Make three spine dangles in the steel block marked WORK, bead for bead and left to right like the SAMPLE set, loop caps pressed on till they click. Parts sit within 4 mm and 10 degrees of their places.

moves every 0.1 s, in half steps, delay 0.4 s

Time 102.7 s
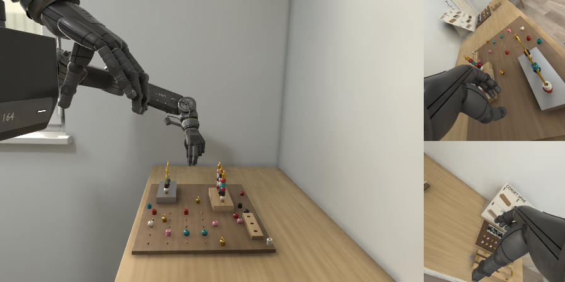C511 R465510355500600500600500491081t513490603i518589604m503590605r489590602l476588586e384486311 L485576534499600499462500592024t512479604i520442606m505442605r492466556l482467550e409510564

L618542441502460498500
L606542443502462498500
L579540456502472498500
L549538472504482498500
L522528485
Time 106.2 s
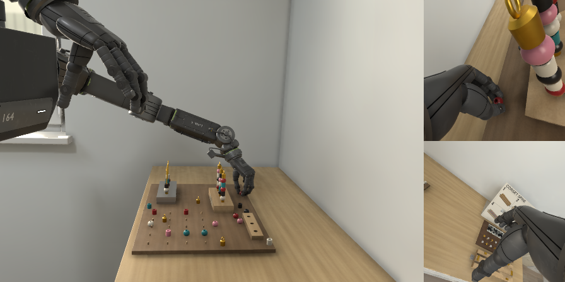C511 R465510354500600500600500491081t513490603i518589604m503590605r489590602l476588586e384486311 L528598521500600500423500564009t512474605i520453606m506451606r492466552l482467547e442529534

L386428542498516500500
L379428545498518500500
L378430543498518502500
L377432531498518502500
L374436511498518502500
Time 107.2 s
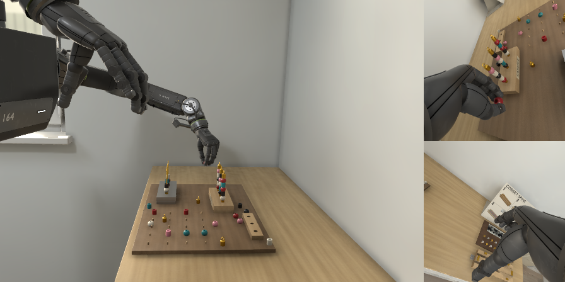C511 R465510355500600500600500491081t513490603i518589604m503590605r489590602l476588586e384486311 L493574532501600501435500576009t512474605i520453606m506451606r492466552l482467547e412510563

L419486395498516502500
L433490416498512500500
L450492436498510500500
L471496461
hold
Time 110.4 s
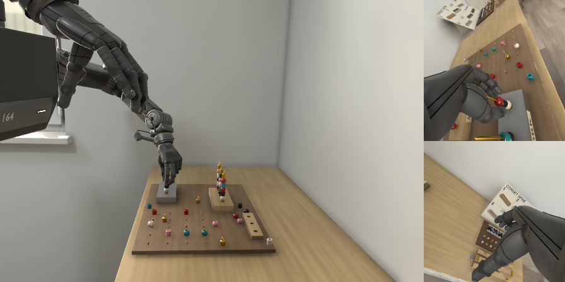C511 R465510354500600500600500491081t513490603i518589604m503590605r489590602l476588586e384486311 L465583503500600500450500587022t512478604i520444605m506444605r492467554l482467548e403507566

hold
L498482500
L498464498t500501500i500498500m500498500
L493440495500504500500
L485434490500510500500
L469456478500524500500
L451490466500538500500
L442516457500546500500
L438528451500550502500
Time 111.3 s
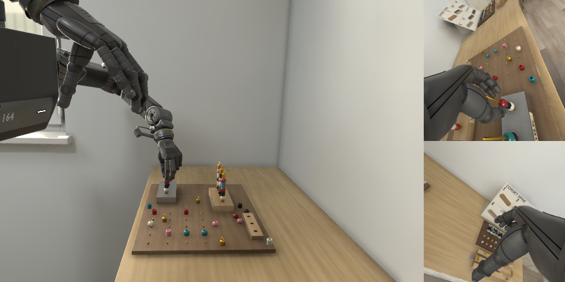C511 R465510355500600500600500491081t513490603i518589604m503590605r489590602l476588586e384486311 L465579503500600500450500587024t512479604i520442605m506442605r492467555l483467550e402505566

L438532451500550502500
L438532451500550502500
L442532453500550500500
L448530450500550500500e536536483
L459528449500550500500e546540478
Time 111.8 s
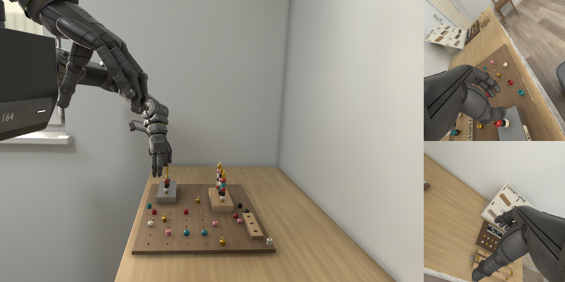C511 R465510354500600500600500491081t513490603i518589604m503590605r489590602l476588586e384486311 L458575497501600500469500595025t512479604i520442605m506442605r492467555l483467550e402505566

L471524447500552500500e553542473
L485522447500552500500
L497518444500550500500
L513516444500550500500
L525514441500550500500
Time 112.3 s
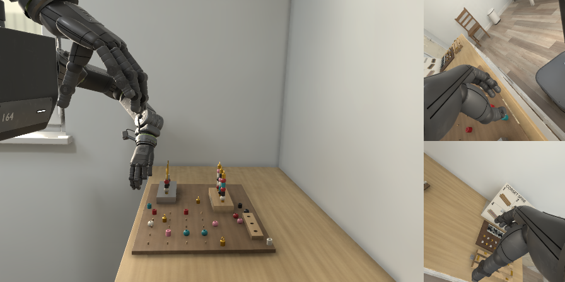C511 R465509354500600500600500491081t513490603i518589604m503590605r489590602l476588586e384486311 L446582486500600500508500600025t512479604i520442605m506442605r492467555l483467550e408512564

L537512439500550500500
L545510438500550500500
L551508437500550500500
L553508439500550500500e586520409
L551508441500548500500e584504409
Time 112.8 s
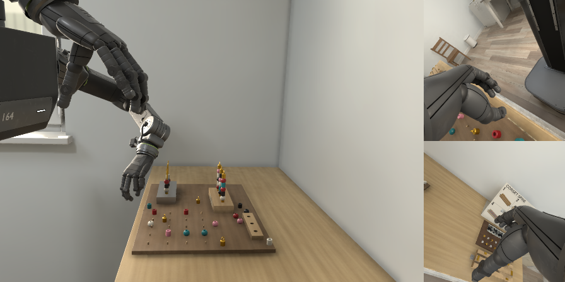C511 R465510354500600500600500491081t513490603i518589604m503590605r489590602l476588586e384486311 L446587475500600500543500590025t512479604i520442605m506442605r492467556l483467550e421522555

L548510446500544498500e578492412
L535516459500532498500e560488428
L523522475500520498500e540486451
L511518489500510498500
hold
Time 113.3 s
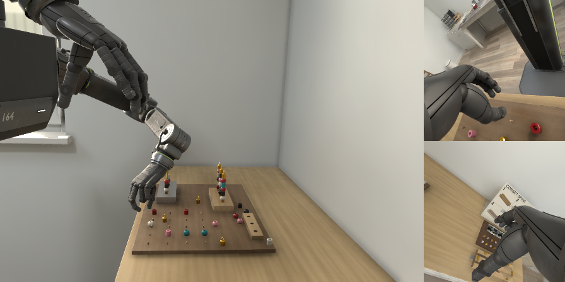C511 R465510354500600500600500491081t513490603i518589604m503590605r489590602l476588586e384486311 L456589462499600500572501569025t512479604i520442605m506442605r492467555l483467550e439529538

hold
L498500502
hold
hold
hold
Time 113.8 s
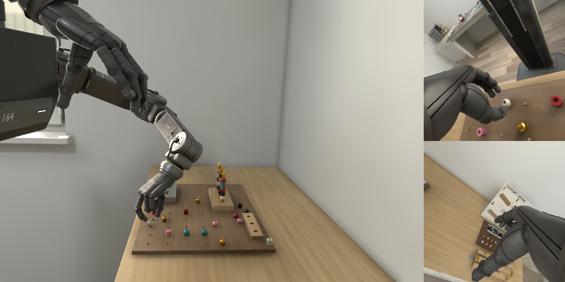C511 R465510354500600500600500491081t513490603i518589604m503590605r489590602l476588586e384486311 L461593456500600500582500557025t512479604i520442605m506442605r492467556l483467550e447527528

hold
L499498504
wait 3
L496510502
L496522502e505500491
L496532502e507500489
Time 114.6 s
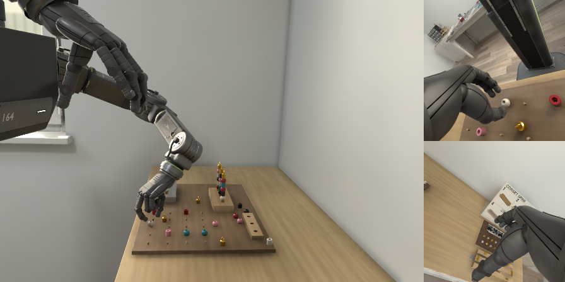C511 R465510354500600500600500491081t513490603i518589604m503590605r489590602l476588586e384486311 L461593457500600500582500557025t512479604i520442605m506442605r492467555l483467550e447527528

L496532502502500500500e508498487
hold
L498510502
L498502502500500500500
Lt501498500i500502500m500502500
Lt501496500i500504500m500504500
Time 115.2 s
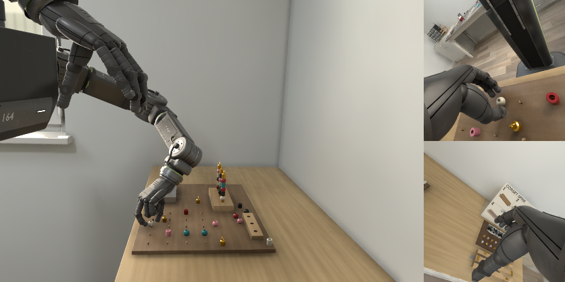C511 R465510354500600500600500491081t513490603i518589604m503590605r489590602l476588586e384486311 L461597457500600500582500557025t512479604i520442605m506442605r492467555l483467550e447527527

Lm500504500
Lt500496500i500504500m500504500
Li500505500m500505500
Lt500497500
Lt500497500i499505500m500505500
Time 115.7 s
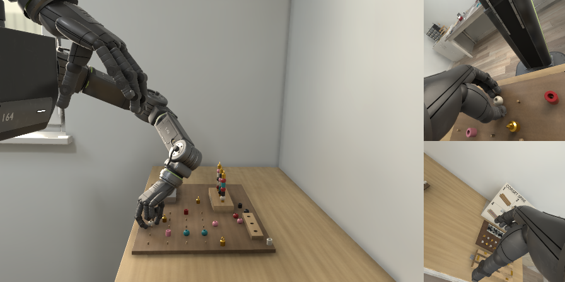C511 R465510354500600500600500491081t513490603i518589604m503590605r489590602l476588586e384486311 L461598457500600501582500557020t513477604i520444605m506444605r492467555l483467550e448527527

Lt500497500i499505500m500505500
Lt500502500i500505500m499500500
Lt500499500i500501500m500501500
Lt500494499i500502499m500502499r500499499l500500499
Li499501499r500500498l500500498
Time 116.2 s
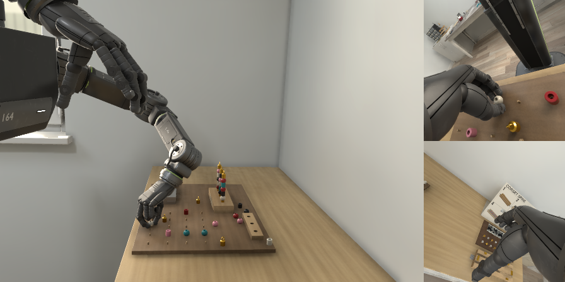C511 R465510354500600500600500491081t513490603i518589604m503590605r489590602l476588586e384486311 L461598457500600501582500557011t513474604i520449606m506450605r492467556l483467550e448527527

Li499502499m500503499r500500497
Li499503499l500500498
Ll500500498
Lr500499498
hold
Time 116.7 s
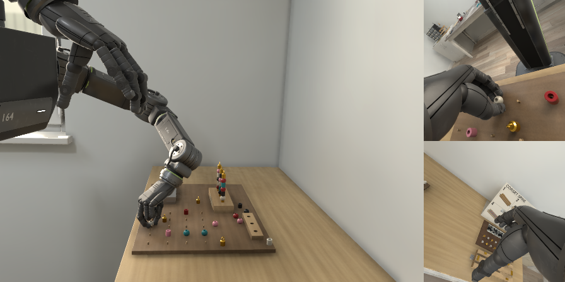C511 R465510354500600500600500491081t513490603i518589604m503590605r489590602l476588586e384486311 L461598457500600501582500557010t513473605i520450605m506451605r492466554l482467549e448527527

hold
L498486502
L499470506
L499444528500490500500
L500426552500480500500
L502414578500470500500
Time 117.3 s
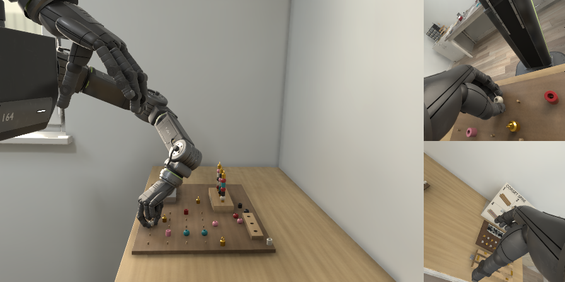C511 R465510354500600500600500491081t513490603i518589604m503590605r489590602l476588586e384486311 L461598457500600501582500557010t513473605i520451605m506451605r492466551l482467547e448527527

L504408594498464500500
L505408602498460500500
L505410608500460502500
L504420614500458502500
L505434622500458502500
